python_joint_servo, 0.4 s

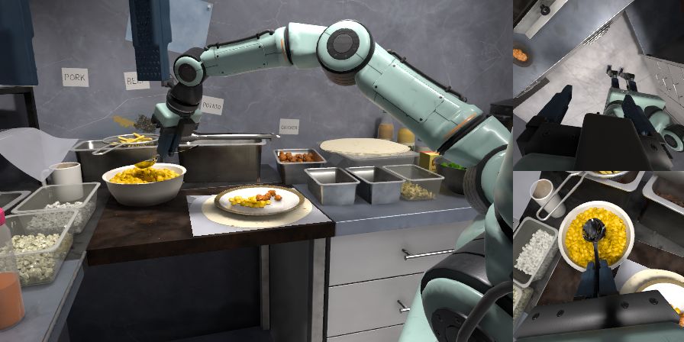R joints -14 44 -3 55 -37 51 -147, 647 -156 1044, 55 -12 -83, -20 -98 0, 11. L joints -34 -15 -20 89 -27 104 7, 242 299 1222, 0 0 -100, 0 -100 0, 94. Torso joints 330. Camera 8 468 1214, 51 -82 -25, -85 -53 -2
right.servo_j([-0.241, 0.769, -0.054, 0.959, -0.644, 0.886, -2.562])
right.gripper.move(0.011)
left.servo_j([-0.600, -0.262, -0.348, 1.549, -0.463, 1.814, 0.128])
left.gripper.move(0.094)
torso.move(0.330)

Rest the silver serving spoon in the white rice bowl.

right.servo_j([-0.265, 0.766, -0.170, 1.182, -0.781, 0.547, -2.378])
right.gripper.move(0.000)
